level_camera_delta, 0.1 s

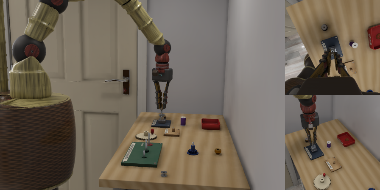R 97 353 1655, 1 100 0, 91 -1 -41, 11. Base. Camera 453, 0 18 98, 100 0 0

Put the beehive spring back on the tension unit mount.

R500510500500500500499 B500500500
